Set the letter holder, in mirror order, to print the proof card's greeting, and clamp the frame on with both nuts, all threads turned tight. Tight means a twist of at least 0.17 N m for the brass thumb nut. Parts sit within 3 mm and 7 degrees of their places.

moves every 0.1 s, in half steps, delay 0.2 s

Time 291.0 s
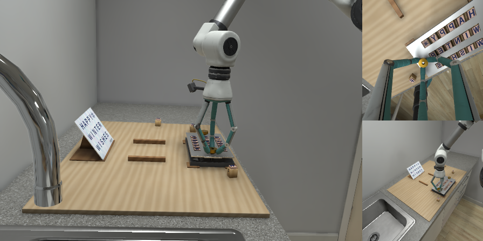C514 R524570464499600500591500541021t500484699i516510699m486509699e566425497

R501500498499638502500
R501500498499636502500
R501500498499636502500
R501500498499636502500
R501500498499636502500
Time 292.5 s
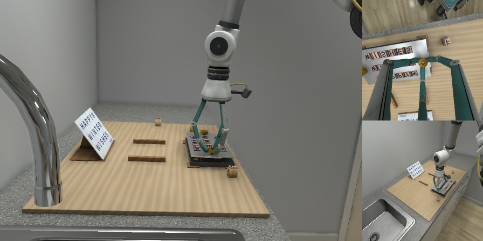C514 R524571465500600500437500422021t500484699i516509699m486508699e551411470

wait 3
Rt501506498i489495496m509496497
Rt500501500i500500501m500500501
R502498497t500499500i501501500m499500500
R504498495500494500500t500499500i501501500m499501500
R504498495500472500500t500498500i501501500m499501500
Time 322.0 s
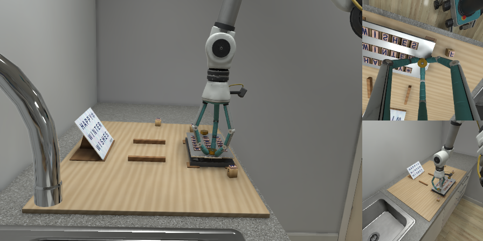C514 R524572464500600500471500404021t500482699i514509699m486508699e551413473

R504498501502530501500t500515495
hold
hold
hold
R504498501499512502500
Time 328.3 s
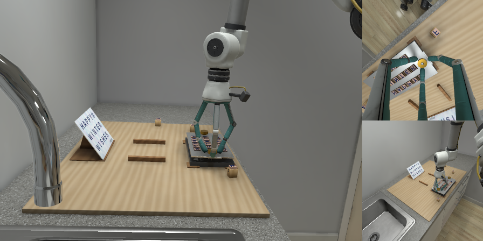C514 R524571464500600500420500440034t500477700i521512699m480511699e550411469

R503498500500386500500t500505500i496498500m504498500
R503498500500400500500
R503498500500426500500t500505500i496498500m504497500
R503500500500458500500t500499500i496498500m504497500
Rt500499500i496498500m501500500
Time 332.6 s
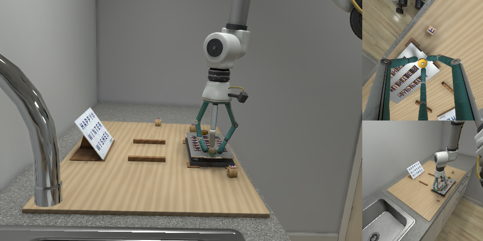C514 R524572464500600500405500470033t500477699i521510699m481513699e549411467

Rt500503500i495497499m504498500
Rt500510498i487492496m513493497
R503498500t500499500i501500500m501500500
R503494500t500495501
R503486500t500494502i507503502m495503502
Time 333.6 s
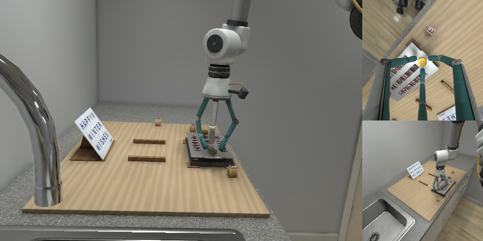C514 R524568464500600500405500469037t500475700i522512700m478512700e552407465

R504480522500454500500e518500523
R502488531500432500500e520508537
R501494540500412500500e524518552
R500498547500396500500e530524564
R501498553500388500500e536528573
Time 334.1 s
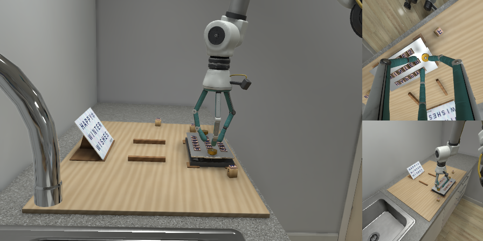C514 R524564468500600500417499444037t500475700i521512700m478512700e556405467

R502498556502384501500e541532577
R502498556503382500500e545534577
R502498556503382500500e548538577
R500498554501382498500e550544578
R500498554500382500500
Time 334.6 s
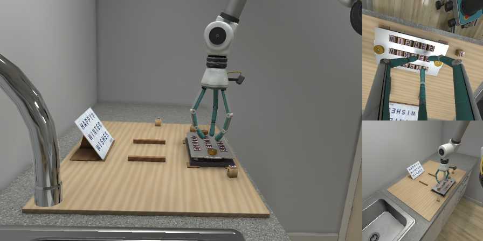C514 R524564479500600499484499401037t500475700i521512700m478512700e564409481

R500498554500382500500
R500498554502382501500
R501498553502382501500
R500498554502382501500
R500498554503380500500
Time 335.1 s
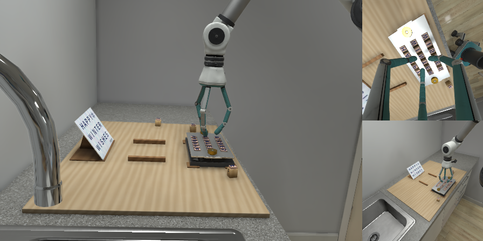C514 R523564491500600499564500423037t500475700i521512700m478512700e576418496

R498498553503380500500
R500498552501380498500
R500498552500382500500
R500498552500384500500
R499498549500392500500
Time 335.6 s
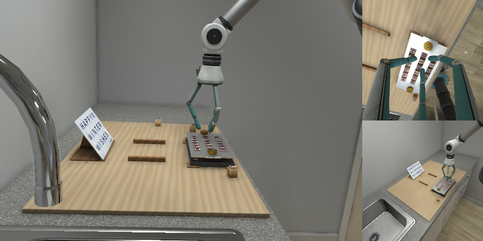C514 R523564504500600500600500506037t500475700i521512700m478512700e589429508

R499500542502406501500
R499504532502426501500e516542522
R500506520502448501500e507538517
R500506510500468500500
hold
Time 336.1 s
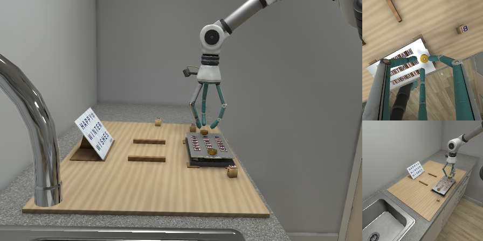C514 R522565512500600500577500564037t500475700i521512700m478512700e595437513

R500500500
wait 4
R501496496
R499496494
hold
hold
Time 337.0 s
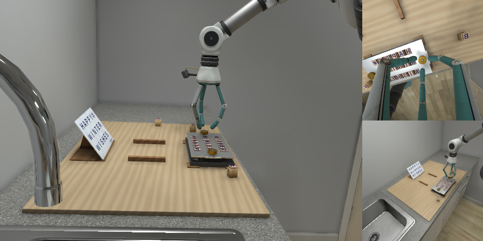C514 R522566513500600500572500569037t500475700i521512700m478512700e595438513

hold
R501502498
R501508498
R501516498503500500500
R501520498
R502522497
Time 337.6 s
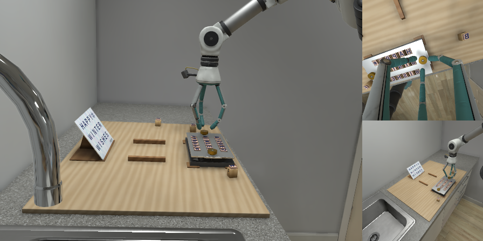C514 R522566513500600500572500569037t500475700i521512700m478512700e595439513

R500520497t500504500i497498500m503498500
R501514498t500506500i495497500m505497500
R501508498t500506500i495497500m505497500
Rt500506500i495497500m505497500
Rt500502499i498499499m502499499
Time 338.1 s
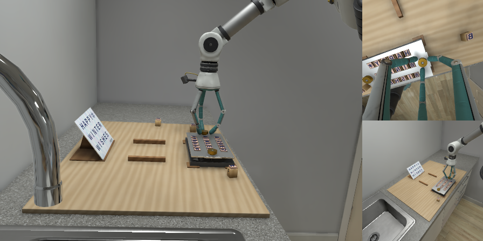C514 R522570513500600501572499569030t500479700i519511700m481511700e592440514

R500500497t500506498i493496497m508496497
R500500497500502500500t500510496i487493495m513493495
R500500497500512500500t500512496i485491494m515491494
R501498498500528500500
R501498498500546500500t500510497i486491495
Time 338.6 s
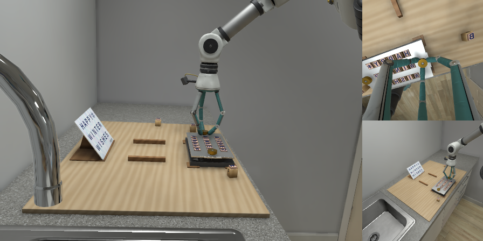C514 R522571513500600501573499568022t500483699i515509699m484509699e592440514

R501498498500558500500m514492495
R501498498500566500500t500511496i484492494m514491495
R501498498500570500500
R501498498502570501500t500511497i484494495m512491496
R501498498502570501500t500510497e482496494
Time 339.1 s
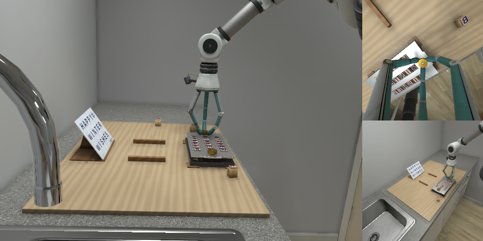C514 R522571513500600500592499539022t500483699i516508699m486509699e590438512

R501498498502570501500
R501498498500568500500t500512496i482493493m514489494
R501498498500562500500t500514496i480491493m516488494
R501498498500550500500t500516495i478490491m518487492
R501498498500532500500t500515495
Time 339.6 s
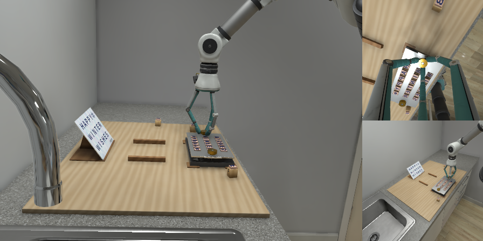C514 R522571513500600501600500490021t500483699i515508699m485509699e587435510

hold
R501498498500506500500
hold
hold
hold
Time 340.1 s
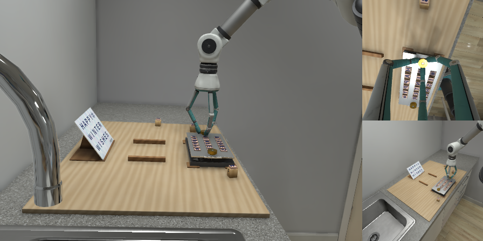C514 R522571513501600500596500472021t500484698i515508699m486509699e585433509

R501498498500514500500i478491492m518487493
R501498498502526501500
R501498498502544501500
R502498497502554501500
R501498498500562500500
R501498498499564502500
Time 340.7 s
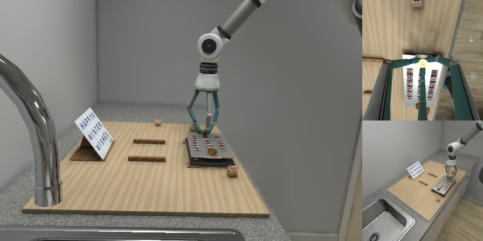C514 R522571513500600501589500454021t500484698i515508699m486509699e583431508

R501498498499566502500i477491491m517486492
R504498498500564500500
R502498497500558500500
R502498497500548500500
R502498497500530500500
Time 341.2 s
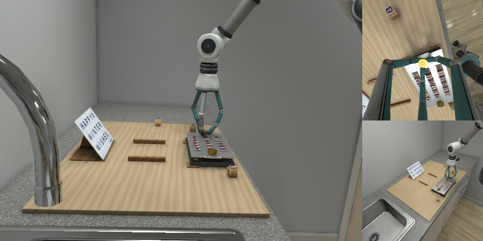C514 R522571513500600500559500420021t500483698i515508699m486509699e579428505

hold
R502498497500506500500i477493492m516486493
hold
hold
hold
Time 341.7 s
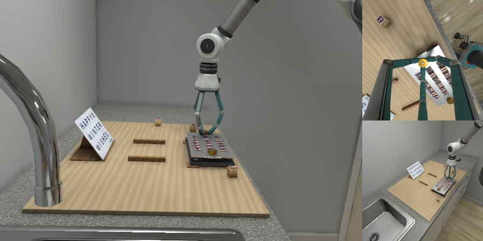C514 R522571513500600500548500412021t500483698i516507699m486509699e578427504

R502498497500514500500t501515495i476494491m515485493
R502498497500526500500
R502498497502544501500e487504498
R502498497502556501500
R502498497500564500500
R502498497500566500500
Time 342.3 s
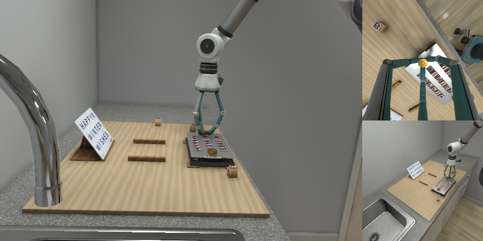C514 R522571513500600500534500406021t500483698i516507699m486509699e577426503

R502498497500566500500t501515495i475495491m515484493
R502498497500566500500
R500496497500558500500t501515496i475498492m514481493
R500498497500548500500t501515495i475500492m513479492
R500498497502532501500t501515495i474502492m512477492
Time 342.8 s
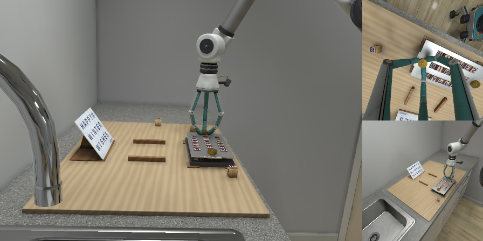C514 R522571513501600500489500401020t500483698i515504698m487511699e573424500

hold
Rt501515495i473503492m512476492
hold
hold
R500496497500518500500
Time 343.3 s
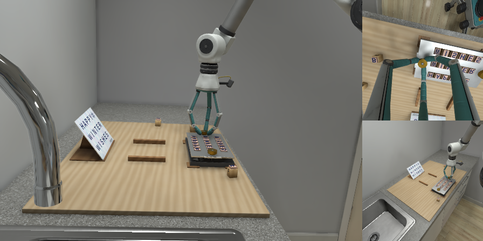C514 R522571513500600501472501404020t500484698i515504698m487511699e571423498

R500496497500536500500
R500498497500550500500
R500498497499552502500t501515495m512476492
R500498497500538503500t501515495i474503492
Rt501515495
